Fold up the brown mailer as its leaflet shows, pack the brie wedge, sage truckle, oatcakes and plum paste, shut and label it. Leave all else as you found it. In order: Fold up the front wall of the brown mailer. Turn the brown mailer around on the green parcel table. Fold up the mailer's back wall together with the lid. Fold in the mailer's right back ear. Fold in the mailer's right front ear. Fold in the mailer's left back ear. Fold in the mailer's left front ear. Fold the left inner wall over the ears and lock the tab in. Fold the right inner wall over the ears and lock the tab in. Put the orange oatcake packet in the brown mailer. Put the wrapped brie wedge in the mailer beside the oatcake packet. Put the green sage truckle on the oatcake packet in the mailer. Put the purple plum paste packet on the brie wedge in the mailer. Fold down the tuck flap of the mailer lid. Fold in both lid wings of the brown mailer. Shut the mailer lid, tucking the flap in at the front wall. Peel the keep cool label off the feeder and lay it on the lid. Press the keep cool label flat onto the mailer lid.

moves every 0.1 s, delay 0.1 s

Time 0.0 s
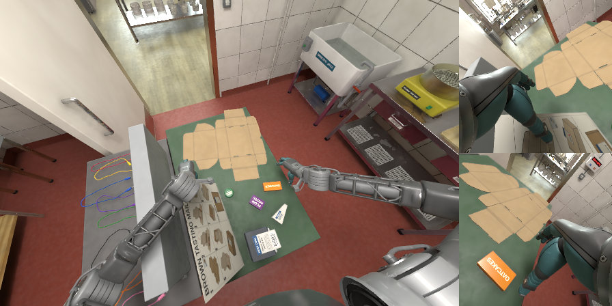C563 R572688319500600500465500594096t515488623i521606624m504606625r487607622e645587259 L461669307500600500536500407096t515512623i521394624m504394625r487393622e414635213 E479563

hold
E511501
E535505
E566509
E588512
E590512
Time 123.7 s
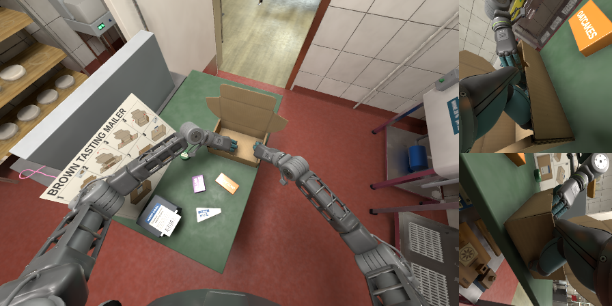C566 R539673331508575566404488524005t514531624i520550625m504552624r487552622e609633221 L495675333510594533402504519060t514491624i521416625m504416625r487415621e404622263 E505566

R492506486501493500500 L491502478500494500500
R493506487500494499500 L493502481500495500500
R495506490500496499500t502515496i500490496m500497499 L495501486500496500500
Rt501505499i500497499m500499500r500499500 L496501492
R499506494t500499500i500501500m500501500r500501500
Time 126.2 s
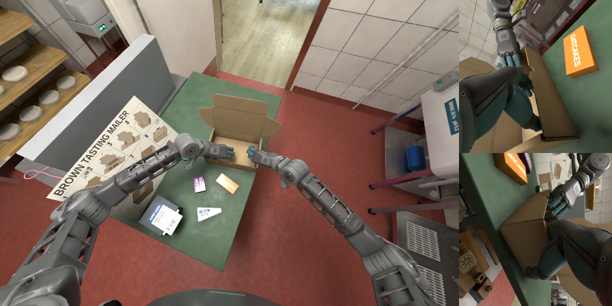C566 R536673326501575567402488515041t515519624i521575625m504574625r487575621e613631221 L491675323507594534401504510059t516490624i521416625m504416625r487415621e395623256 E505566

R500476500e500478500 L499476501e499477500
R500479500e500478500 L499479500e500478499
R500479500e500478500 L500479500e500478499
R500479500e500478500 L500478500e500478500
R500479500e500479500 L500479500e500479500
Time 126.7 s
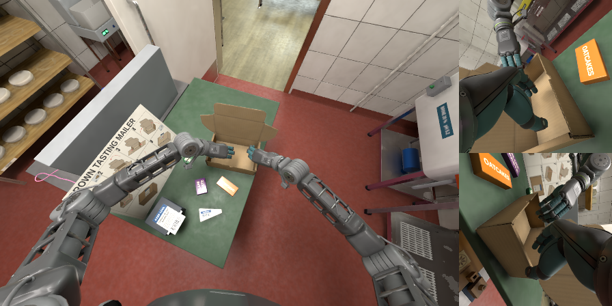C566 R536672326501574567402488515041t515519624i521575625m504574625r487575621e613631221 L491674324507594534401504510060t515491624i521416625m504416625r487415621e395623257 E505566

R500484500e499480500 L500484500e501480499
R500491500e499485499 L500491500e501486499
R500498499
hold
hold
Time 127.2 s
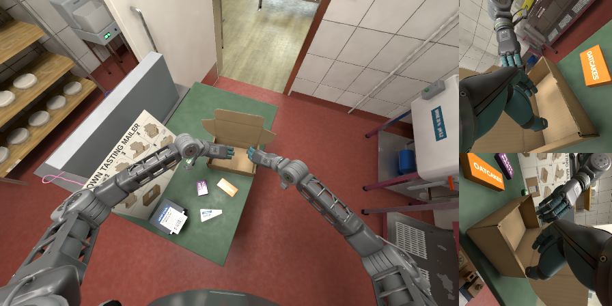C566 R536675326501574567402488515041t515519624i521575625m504574625r487575621e612630221 L491676324507594534401504510060t515491624i521416625m504416625r487415621e396622256 E505566

hold
L505501484495485498500
L510503467490470497500
L513504456487463496500
L512503458487463496500e510530463
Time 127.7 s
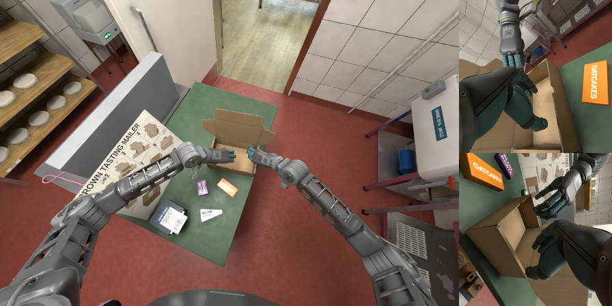C566 R536674326501574567402488515041t515519624i521575625m504574625r487575621e612630221 L493676315502596527402506484060t515491624i521416625m504416625r487415621e395625252 E505566

L512503460487463496500
L511505459487463496500t500505500i500495500m500496500r500495500
L510511461488464496500
L509518466489468497500
L506524479493480498500
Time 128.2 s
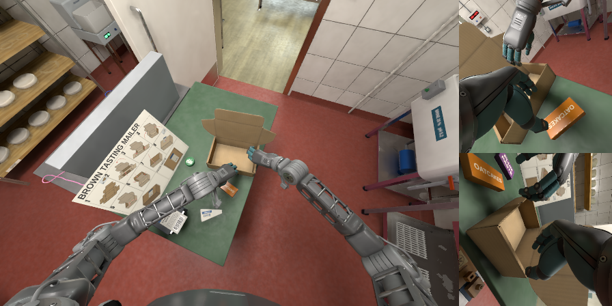C566 R536674326501574567402488515041t515519624i521575625m504574625r487575621e612630221 L499680293499600504431502427067t515494624i521412625m504412625r487411621e403640232 E505566

L503526493m500499500
L499517500500499500500
L499507501
hold
hold
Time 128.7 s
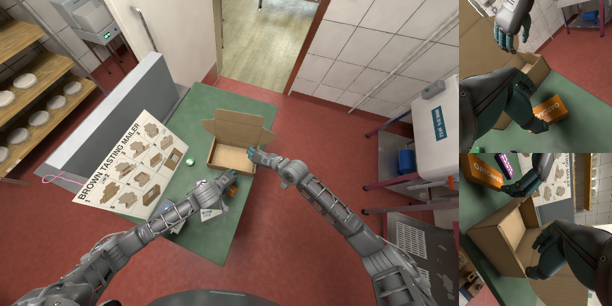C566 R536674326501574567402488515041t515519624i521575625m504574625r487575621e612630221 L500688290500600500441500419069t515495624i521411625m504411625r487411621e407644224 E505566

hold
hold
L500499500
hold
L500499501
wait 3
L501510499t500495500i500507500m500505500r500505500
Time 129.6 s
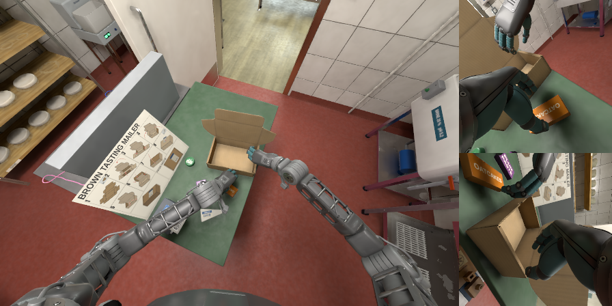C566 R536674326501574567402488515041t515519624i521575625m504574625r487575621e612630221 L500688290500600500441500420069t515495624i521411625m504411625r487411621e407644224 E505566

L501519498500499500500
L500525497t500495500i500506500m500505500r500505500
L500524498t500495500i500506500m500505500r500505500
L500520500m500505500r500505500
L500514500t500496500i500505500m500505500r500505500
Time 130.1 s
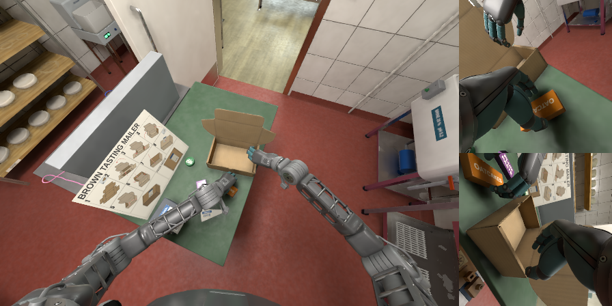C566 R536674326501574567402488515041t515519624i521575625m504574625r487575621e612630221 L500696289500600500441500419056t515490624i521419625m504417625r487417621e408645222 E505566

L500508500t500496500i500505500m500505500r500505500
Lt500496500m500505500r500505500
Lt500496500i500504500m500505500r500505500
R500500498499501501500 Lt500501500i500499500m500505500r500505500
R499500483497505502500 Lt500498500i500500501m499500500r500505500
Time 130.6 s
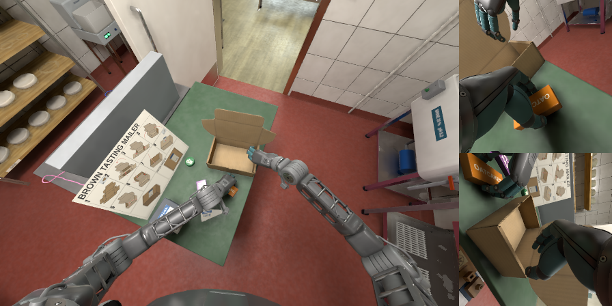C566 R536674326501574567402488515041t515519624i521575625m504574625r487575621e612630221 L500700289500600500441500419046t515486624i521425625m504425625r487425621e409645222 E505566

R498500467494510504500 Lt500493500i500502500r501500500
R498500458493513505500 Lt500487498i500505499m500501499r500501500
R499499458493514506500 Lt500487498i500506499m501503499r500502499
R499499459493514506500 Lt500488498i500508499m501505499
R499499458492514506500t500494500i500506500m500507500r500506500e482510452 L500498500
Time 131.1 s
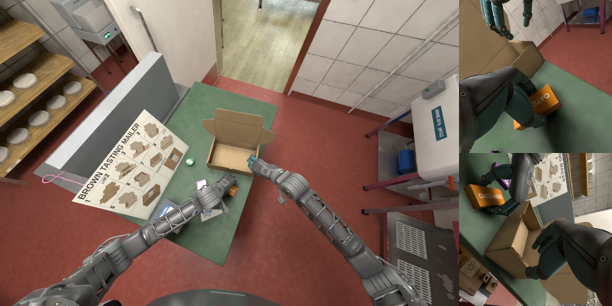C566 R536674311506581559407484532041t515519624i521575625m504574625r487575621e610635205 L500700289500600500441500419044t516484624i521425625m504425625r487426622e409645222 E505566

R496500458492514505500t500485500i500515500m500516500r500515500 L500488500
R492500460492514505500 L500475500500501500500
R485500463492515506500 L500458500500507500500
R478500467492516506500 L499448502500514500500
R470501473492515506500 L498447510501525500500
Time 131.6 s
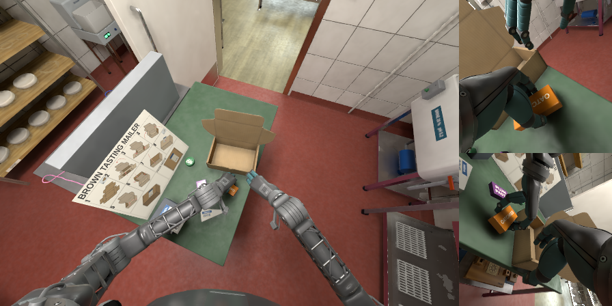C566 R533675289511589544420481557069t515505624i521589625m504589625r487589621e598640181 L500691289500600500438500421043t516485624i521426625m504426625r487426621e407644224 E505566

R464501479492514505500 L497455520500533501500
R462501483492514505500 L496472538500537501500
R461501484493514505500e454504488 L494488552500536500500
R461501483493513505500e469503497 L493497559500535499500
R462501484493513505500e477503502 L494499560500534499500
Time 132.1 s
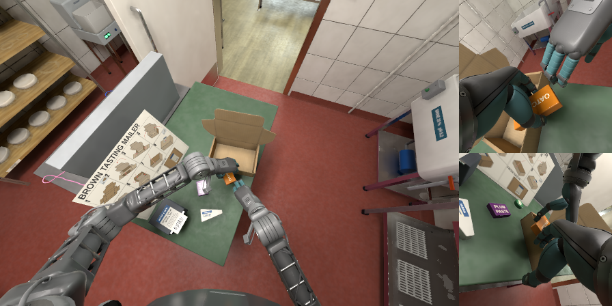C566 R515676277511595528439484578071t515504624i521589625m504590625r487590621e571644168 L498673303499600500407499464043t516485624i521426625m504426625r487426621e401632248 E505566

R463501484493513506500e478503504 L495499559500534499500
R463502484493513506500e481503507 L495502555500532499500
R463501484493513505500e482504509 L497510538500522499500
R462501484492513505500e482504512 L499520518501511500500
R461502482492513506500e482504514 L498519503
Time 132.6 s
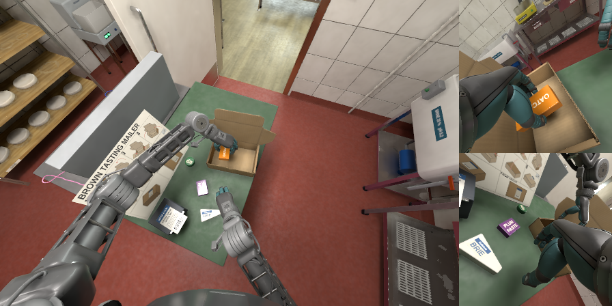C566 R496677268508599514461490591071t515504624i521589625m504590625r487590621e560645170 L496674330501600500402501517043t516485624i521426626m504426625r487427621e416622269 E505566

R462503482492513506500e482504514 L499509500
R468511486494511505500e483501508
R474521489495509504500e489501507
R485526493e501503511
R495523498499502501500e508505511
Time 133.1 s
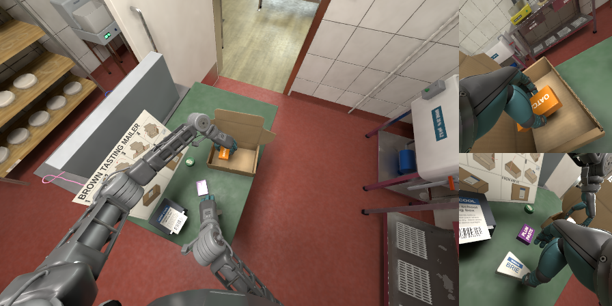C566 R478681259501600501481499598071t515504624i521589625m504590625r487590621e551647176 L495679331500600500402500520043t516485624i521426626m504426625r487427621e418622270 E505566

R501514501
R500506500
hold
R500500500
hold
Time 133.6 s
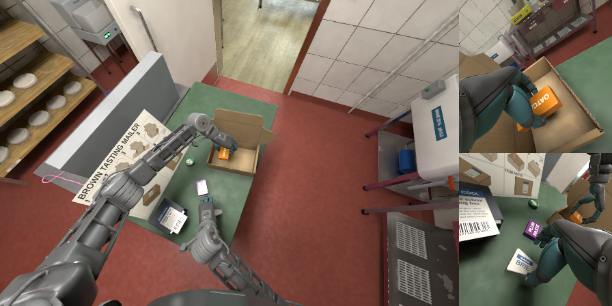C566 R477688259500600500483500599071t515504624i521589625m504590625r487590621e553648178 L495679331500600501402500520043t516485624i521426626m504426625r487427621e418622270 E505566

hold
R500509498t500506500i500494500m500495500r500494500 L500511501
R500519497500499500500 L499522502
R501525497t500506500i500495500m500495500r500494500 L500529500t501487499
R500524499t500505500i500495500m500495500r500495500 L500529500
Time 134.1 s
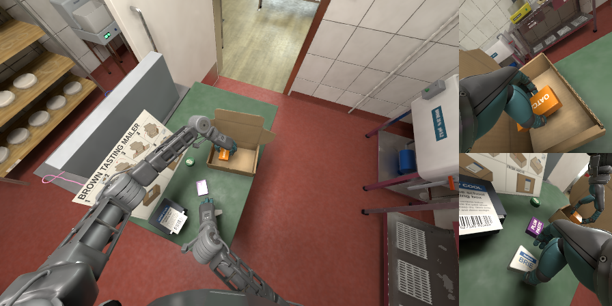C566 R477692258500600500482500598061t515509624i521584625m504585625r487584621e554648178 L495685332500600500402500520043t516485624i521426626m504426625r487427621e420623269 E505566

R500520500t500505500i500495500m500495500r500495500 L500529501
R500514500t500504500i500495500m500495500r500495500 L500527501
R500507500t500504500i500495500m500495500r500495500 L501522500
R500503500t500504500i500495500m500495500r500495500 L500517500t501491499i499505499m499502500r501501500
Rt500504500i500495500m500496500r500495500 L499509500t500497500i500502500m500501500r500501500
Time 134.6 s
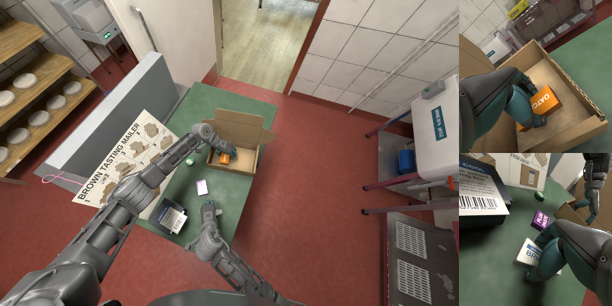C566 R477700258500600500482500598048t515515624i521577625m504578625r487577621e555648179 L495698332500600500402500520043t516484625i521426626m504426625r487427621e425626268 E505566

R500500500t500504500i500495500m500496500r500495500 Lt500501500i500499500m500499500r500499500
Rt500499500i500501500m500496500r500495500 Lt499503500i500497500m501497500r499496500
Rm500496500r500496500 Lt500505500i500495500m500495500r500494500
Rm500496500r500496500 Lt499508500i500490500m500490500r500490500
Rm500499500r500496500 Lt499504500i500492500m500492500
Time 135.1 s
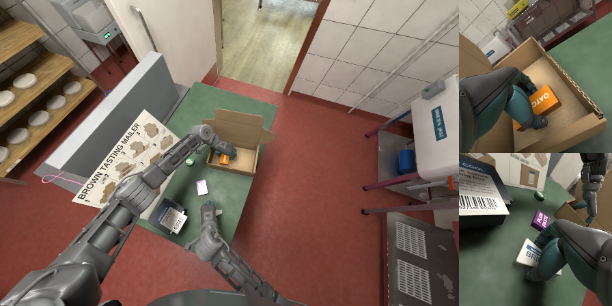C566 R477700258500600500482500598044t515515624i521576625m504572625r487569621e555648179 L495700331500600501402500520052t516489625i521421626m504422625r487422621e426626268 E505566

Rt500505500i500497500r500500501 Li500496500
Rt500510499i500495499m500499499r500501500 Lm500499500
Rt500513498i500493499m500498499 L500500500t500499500
Rm500497499 L500498500
Rt501512498i500493499m500496499r500499500 L500486500
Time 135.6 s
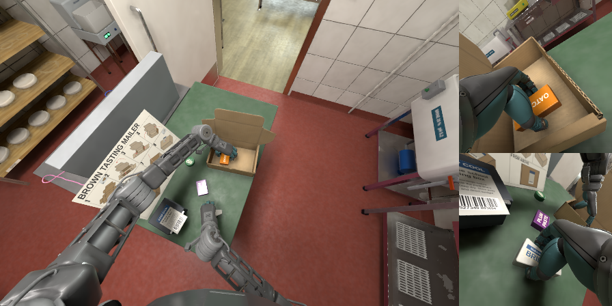C566 R477700258500600500482500598041t515518624i521575625m504572625r487569621e555648179 L495700331500600501402500520061t515491625i521415626m504415625r487416621e426626268 E505566

Rm500495499 L500472500
L499464501
R500498500i499492499 L498464500
R500488500 L495466499
R500475500500499500500 L490468498499499500500t500507500i500493500m500493500r500492500
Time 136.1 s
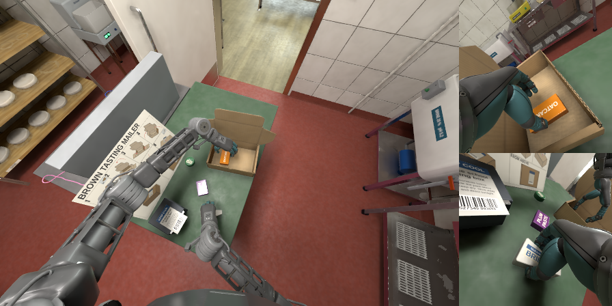C566 R477700258500600500482500598040t516518624i521574625m504571625r487568622e555648179 L494685332500600501402500520061t515491625i521415626m504415625r487416621e421625268 E505566

R499458500500496500500 L481474497499497500500t500510500i500490500m500490500r500489500
R501448501500491500500e502501505 L473481496500496500500
R506447510500484500500e509505517 L467491495500495500500r500496500
R513455521500478499500e516508532 L466497495500495500500
R521473535500476499500e532510554 L466500495499495500500
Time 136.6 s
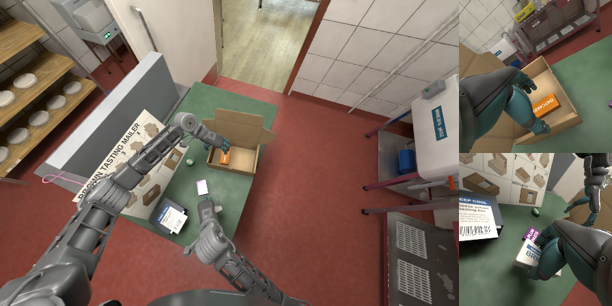C566 R478677260499600500466499594040t516518624i521574625m504571625r487568622e556648181 L482675330500600501401500514080t515501625i521406626m504406625r487405621e409623265 E505566

R527490545500477499500e548506571 L465501495499495500500e472495485
R531499551500479499500e548498568 L465502496500494500500
R531500553499479500500 L465503495500495500500
R531501551499479500500 L464505494500495500500
R531501552500479500500t499511498i500493499m500496499 L465505495500495500500
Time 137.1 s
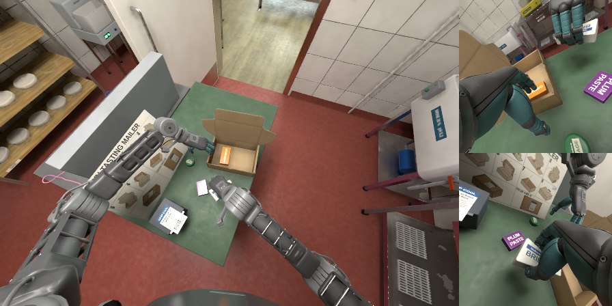C566 R492673284500600500432500573040t516518624i521574625m504571625r487568622e575650210 L464676327500600500400500505081t515501625i521406626m504406625r487405621e395621257 E505566

R531500552500479500500 L466505495500495500500
R531500552499479500500 L467507495499495500500
R531500551499479500500 L474516496499496500500
R530500551500479500500r500498500 L483524498500497500500
R530500551500479500500 L492525499
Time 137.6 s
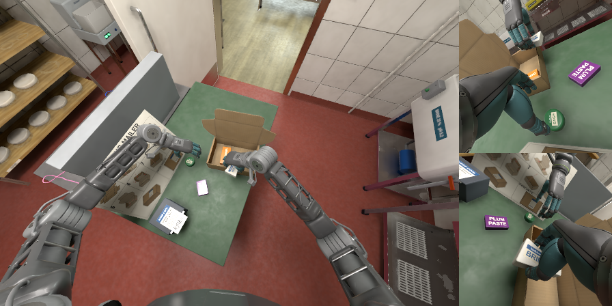C566 R508673310500600500410500543040t515518624i521574625m504571625r487568622e587640233 L449681324500600500400500497081t515501625i521405626m504406625r487405621e386619249 E505566

R529503547500480500500 L497520500
R519511532500486500500 L500511501
R509520514
R501518502500498500500
hold
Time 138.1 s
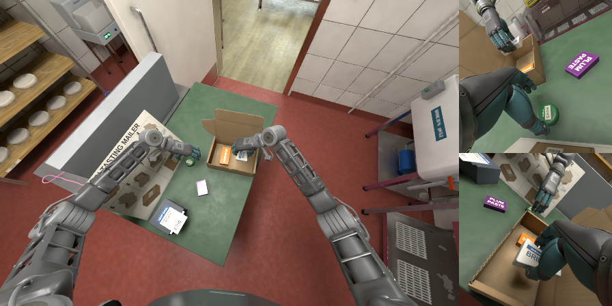C566 R517678327500600499402500521040t515518624i521574625m504571625r487568622e586632248 L447688324500600500400500496081t515501625i521406626m504406625r487405621e387621248 E505566

hold
hold
R500511499 L499510499t500496500i500504500m500505500r500506500
R500523500 L498520499
R500529500 L499525499m500505500r500506500
